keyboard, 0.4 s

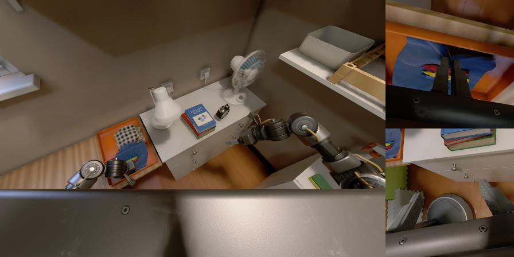R 209 595 314, -60 76 23, 65 30 69, 90. L -368 777 198, -13 96 23, -86 1 -50, 6. Base. Head 0 58. Camera 845, 0 85 53, 100 0 0

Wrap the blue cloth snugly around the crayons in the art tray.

L> a10 r6 w18 k9 l5 x1
